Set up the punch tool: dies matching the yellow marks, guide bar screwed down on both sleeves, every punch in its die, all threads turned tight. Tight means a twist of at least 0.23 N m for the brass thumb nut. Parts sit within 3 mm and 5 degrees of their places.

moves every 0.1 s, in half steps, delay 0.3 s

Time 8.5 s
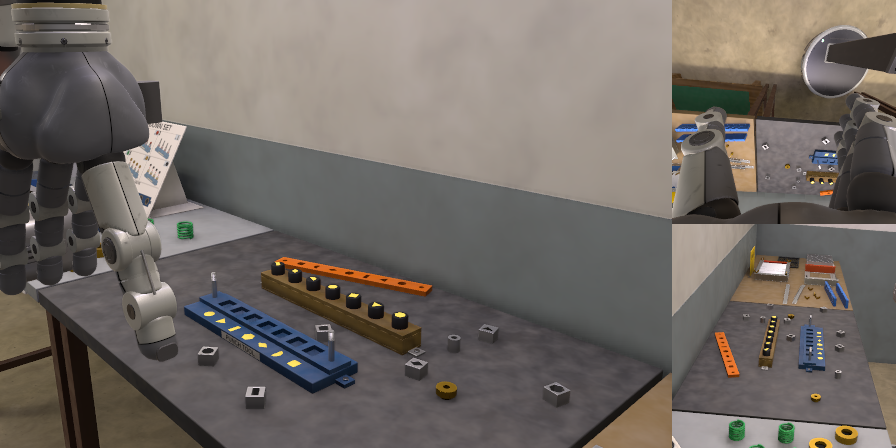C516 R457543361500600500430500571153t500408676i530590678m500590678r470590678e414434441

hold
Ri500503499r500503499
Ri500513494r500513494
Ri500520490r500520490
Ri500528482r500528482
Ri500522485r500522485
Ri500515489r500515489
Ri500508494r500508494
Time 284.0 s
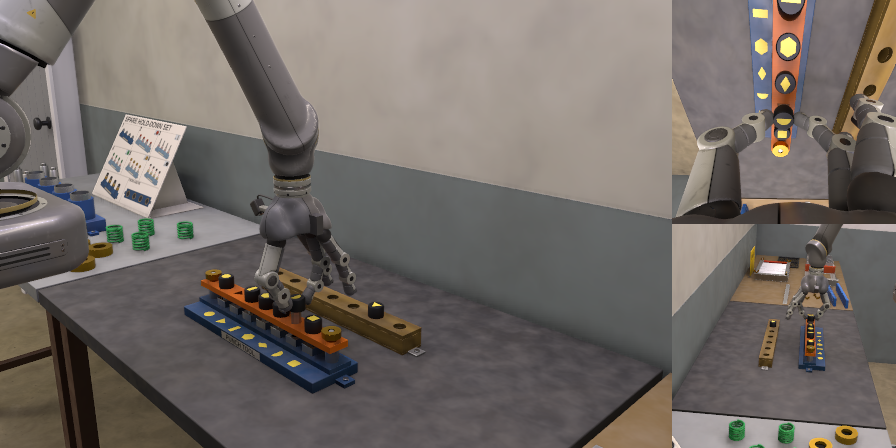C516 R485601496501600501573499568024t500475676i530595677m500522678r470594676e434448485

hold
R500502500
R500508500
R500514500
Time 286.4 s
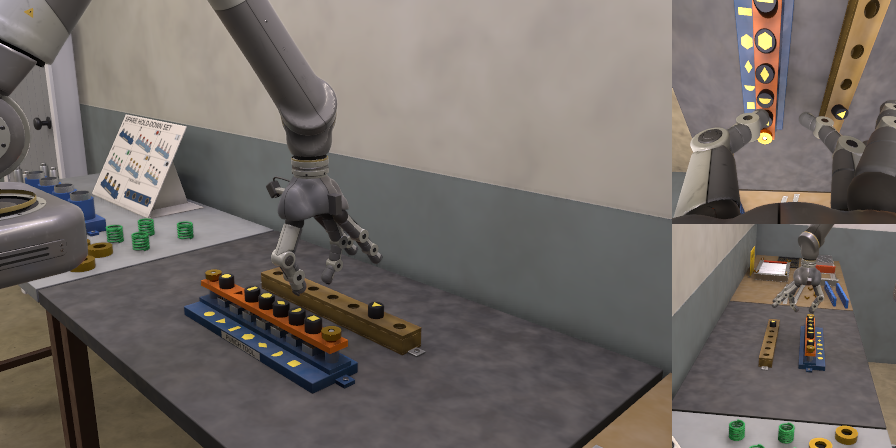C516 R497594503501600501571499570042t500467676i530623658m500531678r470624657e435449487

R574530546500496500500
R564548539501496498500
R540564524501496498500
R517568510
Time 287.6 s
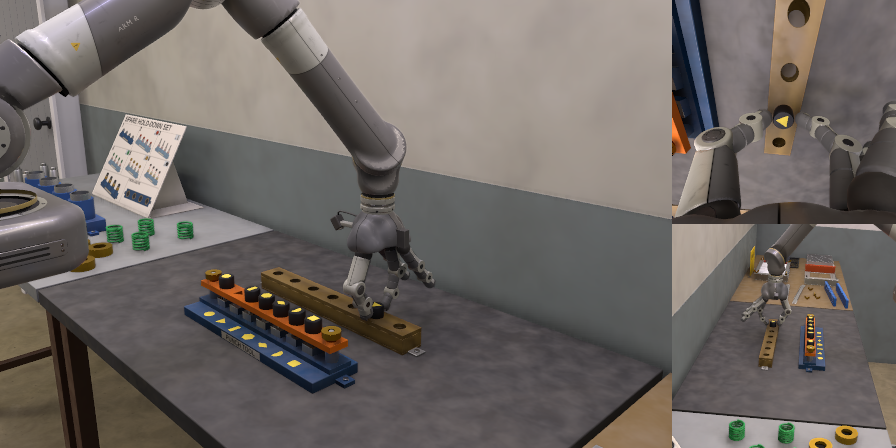C516 R520614518500600500568500574030t500472675i530625657m500525677r470624658e455473498

Rt500503499i500499501m500495498r500503497
Rt500508497i500496503m500487495r500499501
Rt500512495i500492506m500480492r500494505
Ri500492507r500492506
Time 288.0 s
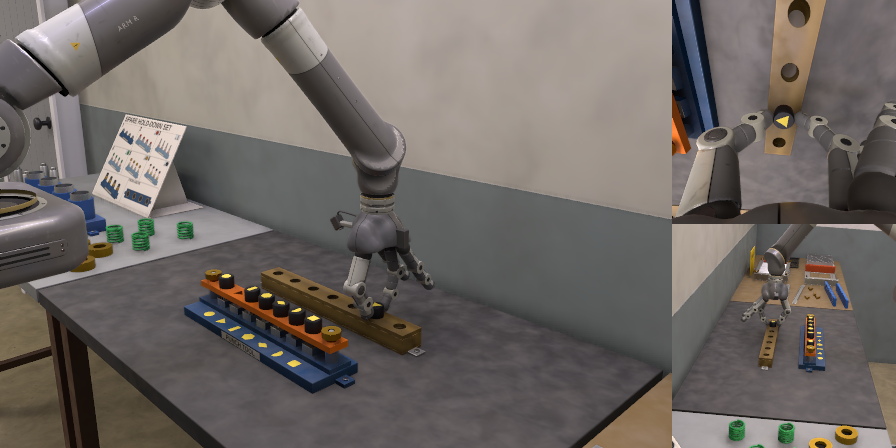C516 R520614518500600500568500574026t500474676i530624658m500523678r470622659e455473498

Rt500513496i500492506m500480493r500491506
R500496500t500512496i500492506r500492506
R500492500i500492506r500492505
R500484500i500492505r500492505
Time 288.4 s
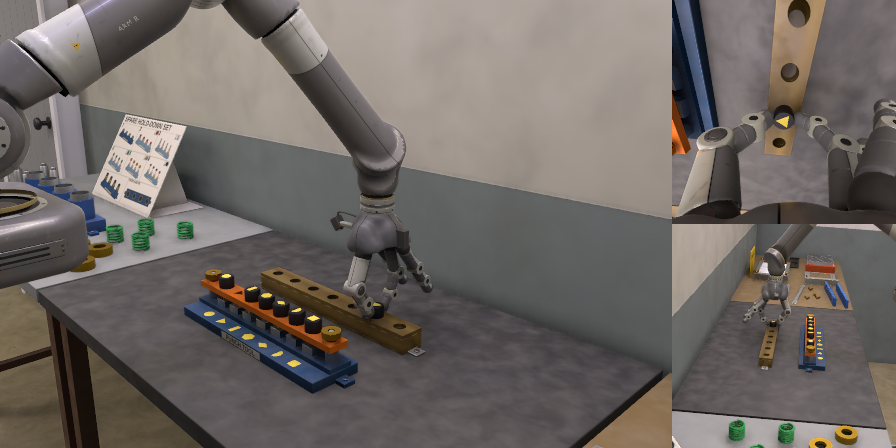C516 R520614518500600500568500574024t500475675i530616664m500522677r470613666e455473498

R500474500i500492505r500496503
R500464500i500496503r500495503
R496456500i500495503
R481446503500506500500i500497501r500502499
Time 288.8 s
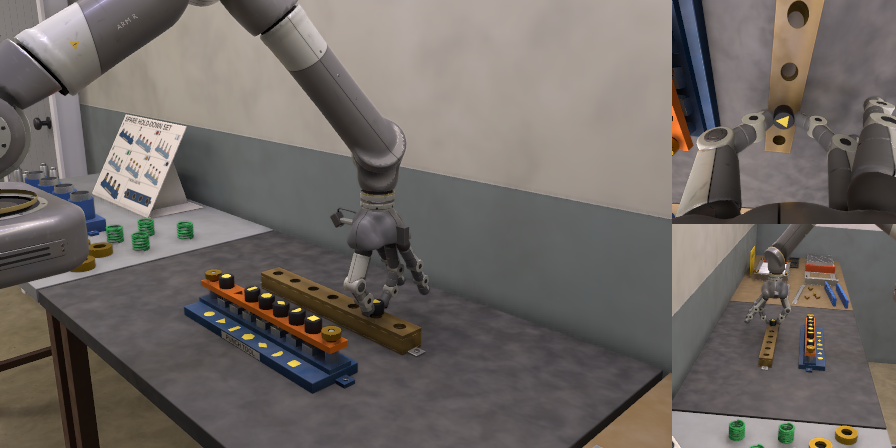C516 R520611518500600500568500574024t500475675i530606671m500522678r470605672e453471498

R462438507500514500500i500502498
R434444510500520500500
R413456514500522500500
R401470515500522500500
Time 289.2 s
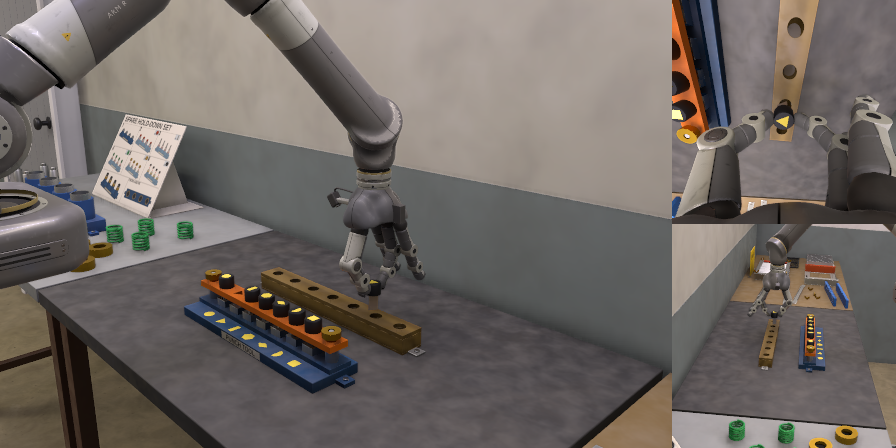C516 R516600518501600500571499570024t500475675i530598676m500522678r470602674e447463496

R399480516499520502500
R399486516499520502500
R399486516499522502500
R399486516499522502500
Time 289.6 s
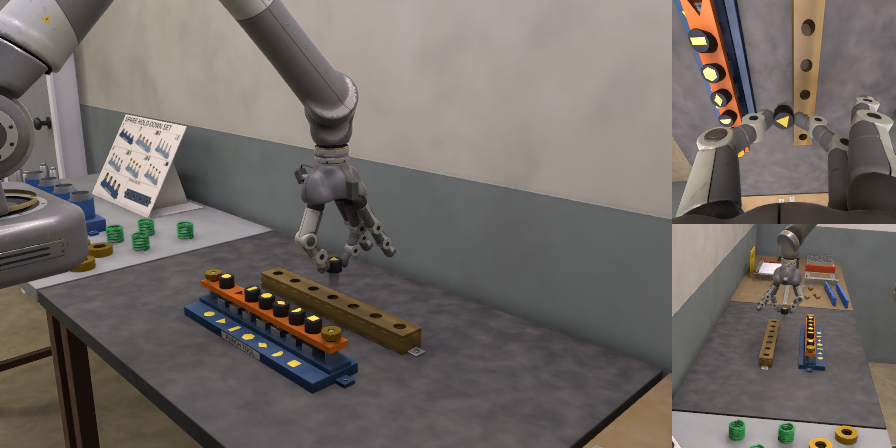C516 R495592522501600501582498557024t500475675i530601674m500522678r470606672e431451497

R399488516500520500500
R399498516500520500500
R405512517499520502500
R429528512499518502500
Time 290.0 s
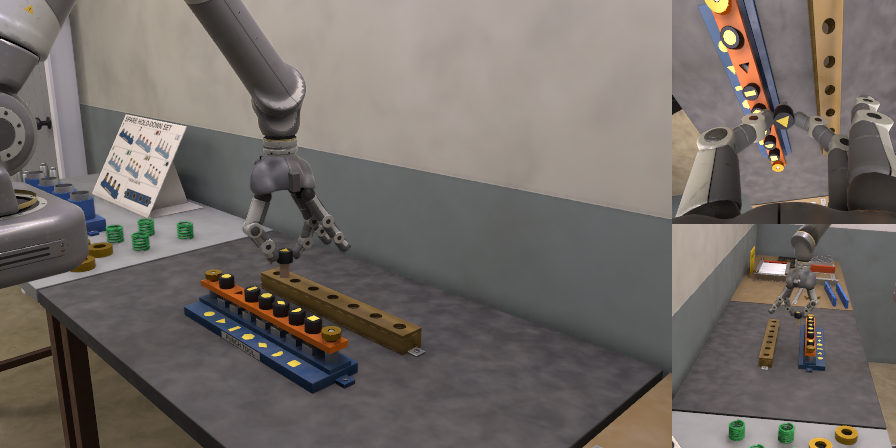C516 R473590525502600501590498543024t500475675i530601674m500522678r470606671e417444496

R457538507499512502500
R481532503499506502500
R495520502
R498510499
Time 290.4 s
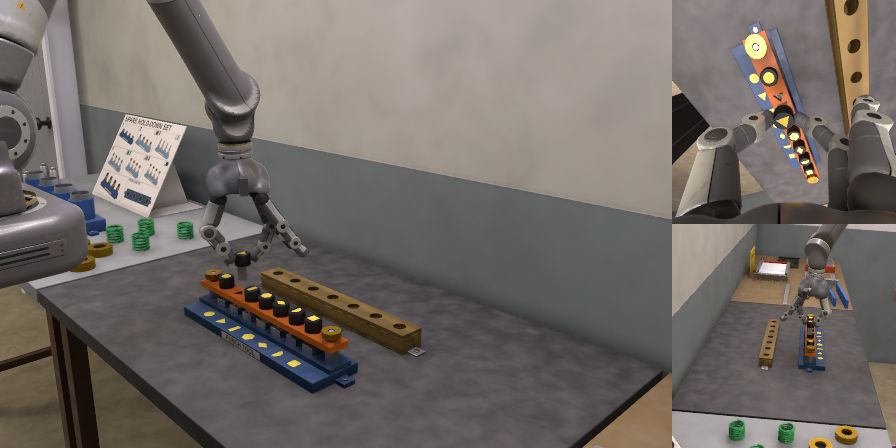C516 R457595528502600500595499531024t500475675i530601674m500522678r470606671e410443499

R500506500
R500504500
hold
hold
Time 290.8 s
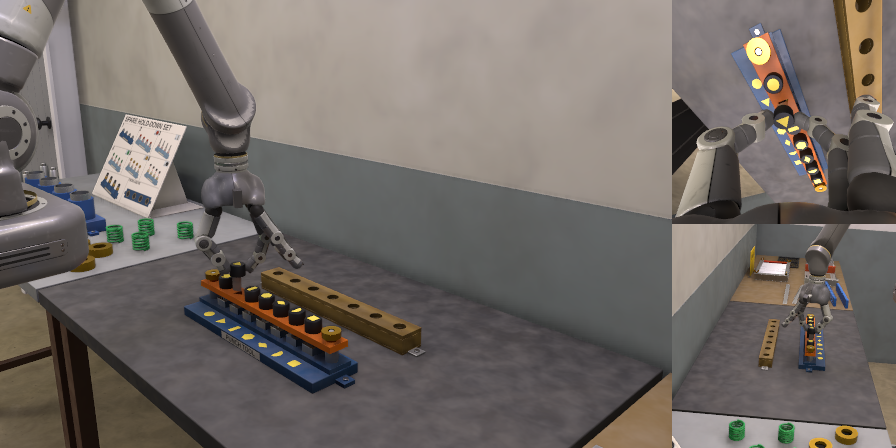C516 R456599528501600500595499530024t500475675i530601674m500522678r470606671e412445501

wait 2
R500500500
R502502501502502501500
hold
R501504498
R499506497
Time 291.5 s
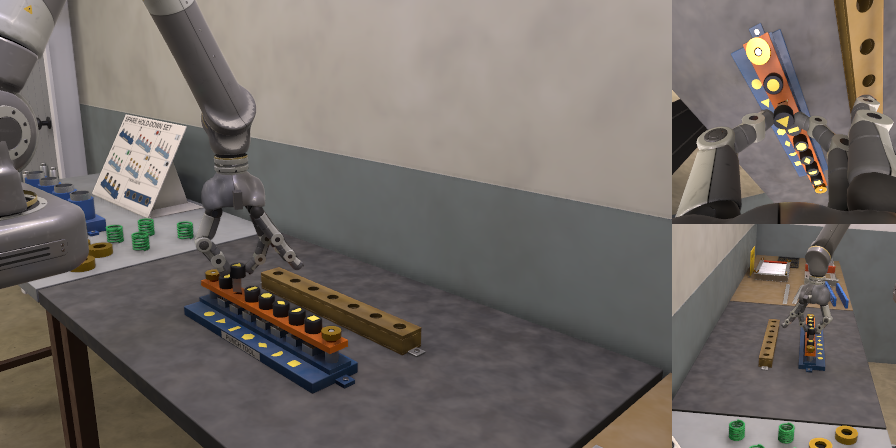C516 R456599528501600500595499530024t500475675i530601674m500522678r470606671e413445501

R500508500
R500506500
R500504500
hold
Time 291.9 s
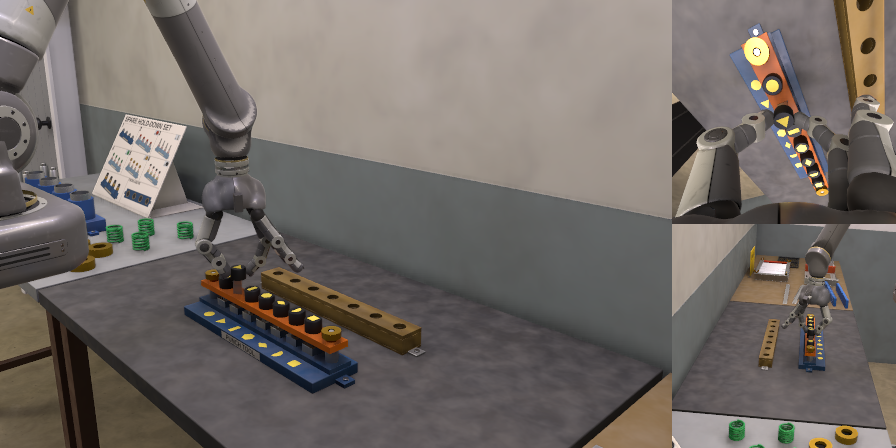C516 R456600528501600501596499529024t500475675i530601674m500522678r470606671e414446502

hold
hold
hold
R500502500
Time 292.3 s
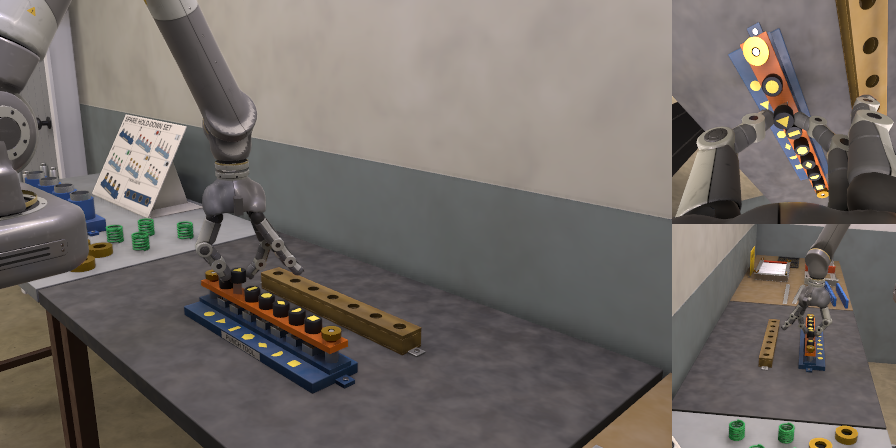C516 R456601528501600501596499529024t500475675i530601674m500522678r470606671e414446502

R500508500
R500514500
R500518500
R501520498
R500518500t500509497i500505497m500484494r500501499
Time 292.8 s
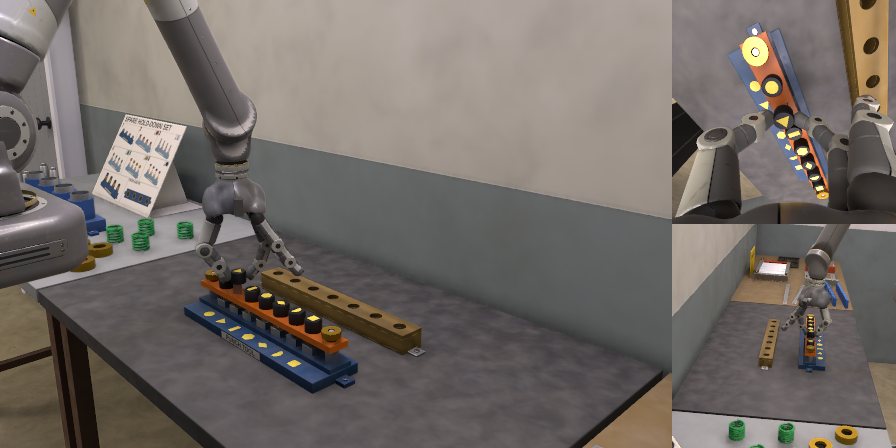C516 R456603528501600501596499529024t500475675i530601674m500522678r470606671e415447503

R500512500t500503499i500502499m500495498
R500506500t500499500i500501500m500501500r500501500
Rt500498500i500499500m500502500
Rt500497500m500503500r500503498
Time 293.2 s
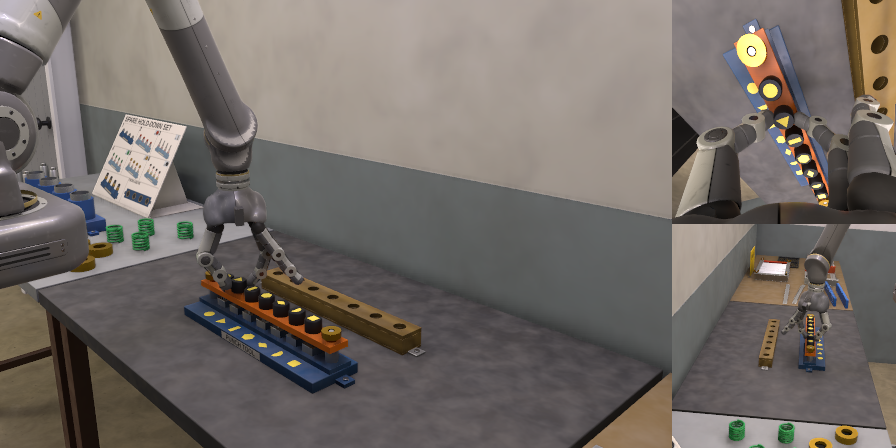C516 R456607528501600500596499529024t500475675i530602674m500522678r470605672e418449505

Rt500497500i500498501
Rt500497500i500505497m500503500r500504498
Rt500498500i500512493r500509494
Ri500515490m500502500r500510492
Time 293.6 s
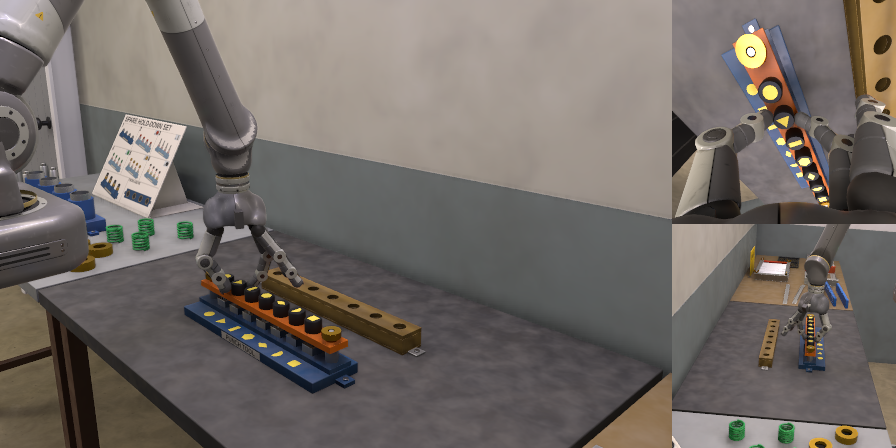C516 R456607528501600501596499529030t500472675i530601674m500525678r470606671e418450505

R500494500i500513491r500511492
R500486500501496498500i500510492r500509493
R497468503499480497500i500510492
R490454507499464497500t500498500i500508493m500502500
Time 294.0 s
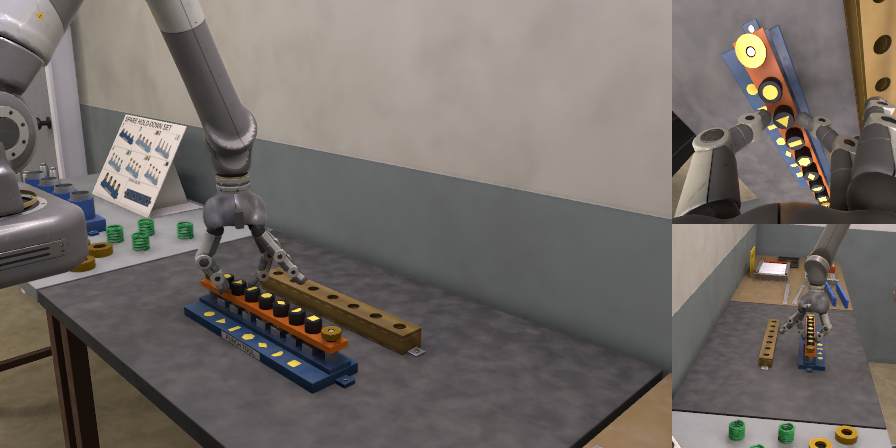C516 R456607528501600501596499529034t500470675i530614666m500528678r470613667e417449505

R477456523502452496500r500505495
R463468538503444497500r500504496
R455494548502440496500r500504496
R453520551502442496500r500503497
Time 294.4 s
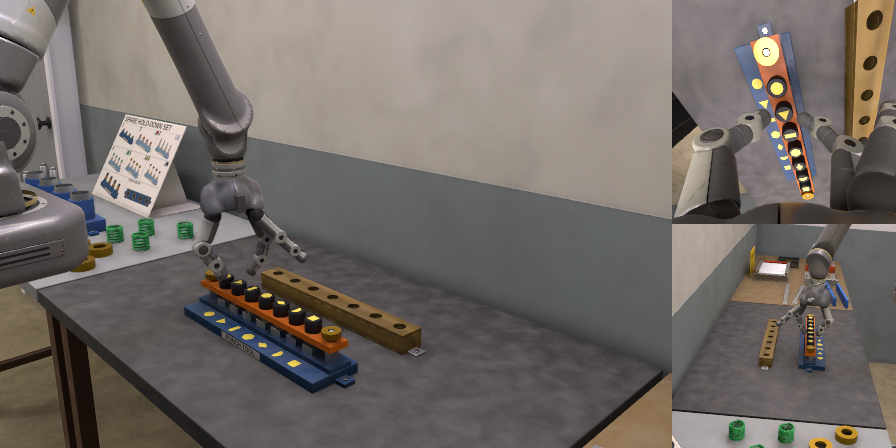C516 R454598531503600502586496552037t500469675i530623658m500529678r470621660e412444499

R457536549503444497500
R463538538504452500500
R479532522503472499500r500503497
R492526508502490501500r500503497
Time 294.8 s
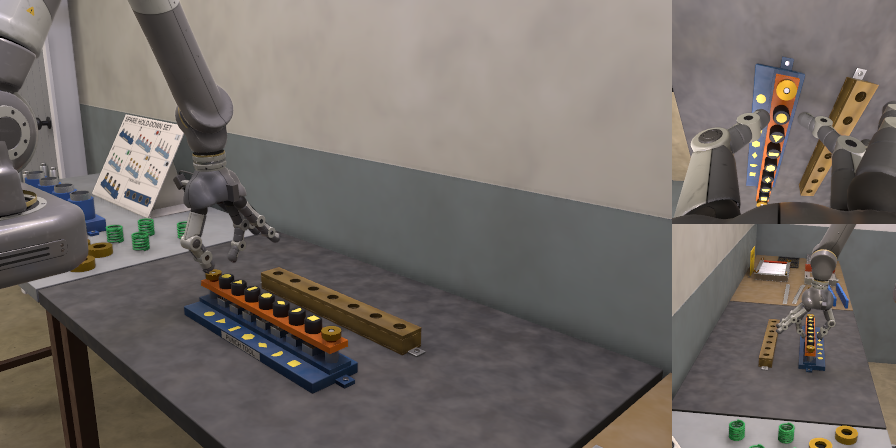C516 R444601542504600505554493584038t500468675i530624657m500530678r470619662e411445502

R497516501r500503497
R503506499r500507494
hold
hold
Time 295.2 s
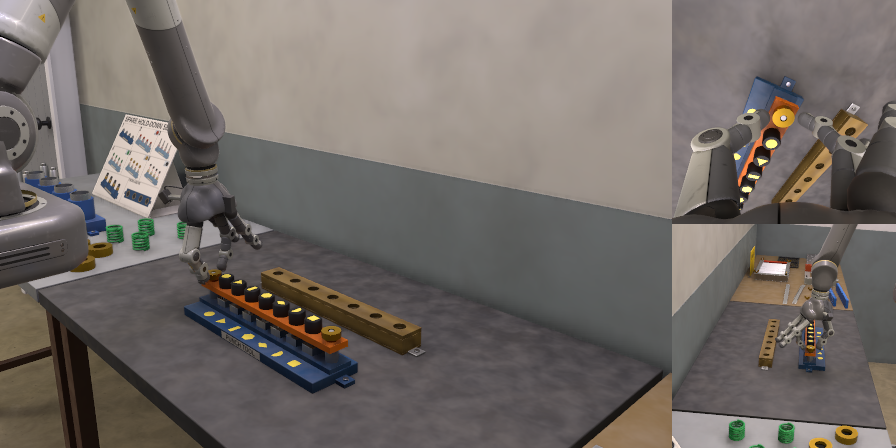C516 R441607545503600507542492590038t500468675i530624657m500530678r470617664e414448506

R498502499t500503500m500496500
Rt500507500m500493500
Rt500507499i500498502m500489497r500499501
R500502500499500497500t500502500i500501500m500498500r500500499
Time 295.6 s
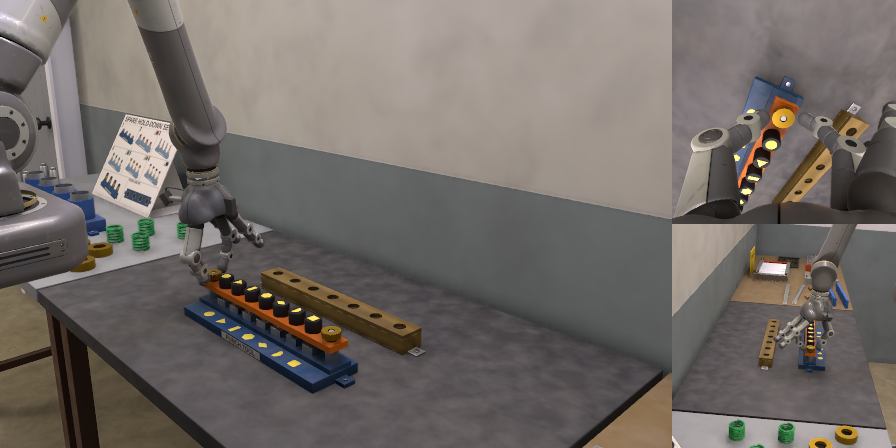C516 R441607544503600507543492590038t500469675i530624657m500529678r470624657e415449506

Rt500504500
R500500500500500500500t500509498i500499501m500486496r500499501
Rt500520493i500495504m500468487r500498502
Rt500528487i500491507m500457477r500495504
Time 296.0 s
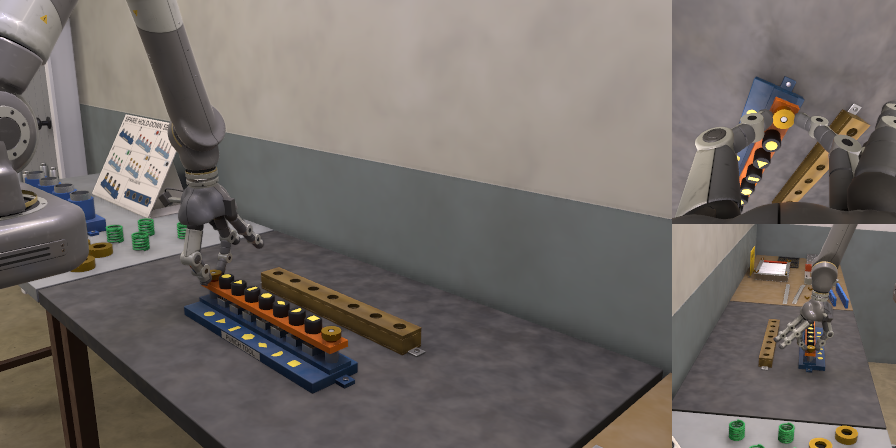C516 R441608544504600507543492590028t500473675i530625657m500524678r470622660e414449506

R500500500500502500500i500491507m500459478r500492506
R500500500500508500500t500528488i500492506r500491507
R500498500500514500500t500527488i500492506m500460479r500492506
R500498500500524500500t500526489i500492505m500460480r500492505
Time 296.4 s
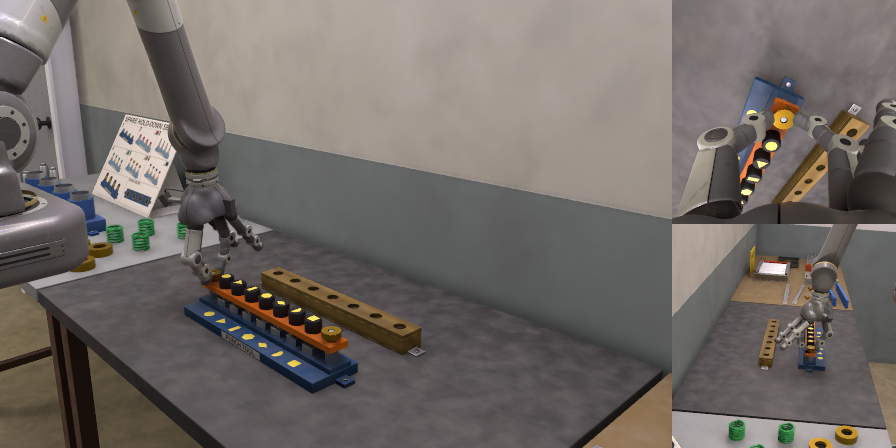C516 R441608544504600507543492590023t500476675i530617663m500522677r470617664e414449506

R500498500500532500500i500492505r500496503
R500498500500530500500i500492505e476500514
R500500500500526500500i500492505m500461480r500497502
R500500500500516500500t500525489i500493504r500499500
